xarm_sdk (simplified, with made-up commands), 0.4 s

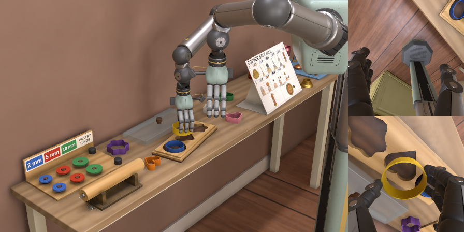R 554 -123 908, 0 0 -100, -29 96 0, 83, tips 0 -54 145, 23 41 147, 0 47 147, -23 42 147. L 430 225 1163, 0 0 -100, 0 -100 0, 126, tips 0 76 145, 23 -74 147, 0 -74 147, -23 -74 147. Base. Camera 496 1830 1879, 5 -90 -43, -100 -5 0
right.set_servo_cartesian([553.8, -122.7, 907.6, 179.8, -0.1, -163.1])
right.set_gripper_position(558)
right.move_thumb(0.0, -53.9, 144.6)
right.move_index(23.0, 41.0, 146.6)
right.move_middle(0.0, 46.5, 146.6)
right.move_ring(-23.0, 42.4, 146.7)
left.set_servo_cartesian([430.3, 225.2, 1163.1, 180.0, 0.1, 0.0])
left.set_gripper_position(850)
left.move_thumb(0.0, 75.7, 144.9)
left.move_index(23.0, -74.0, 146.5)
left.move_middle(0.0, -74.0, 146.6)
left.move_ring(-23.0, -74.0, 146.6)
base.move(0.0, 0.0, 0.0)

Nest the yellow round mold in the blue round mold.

right.set_servo_cartesian([580.3, -47.1, 904.4, 179.9, 0.2, -162.8])
right.set_gripper_position(453)
right.move_thumb(0.0, -45.2, 145.0)
right.move_index(23.0, 38.4, 146.6)
right.move_middle(0.0, 37.6, 146.5)
right.move_ring(-23.0, 38.8, 146.7)
left.set_servo_cartesian([430.1, 226.2, 1162.6, 179.9, 0.1, 0.1])
base.move(0.0, -0.1, 0.0)
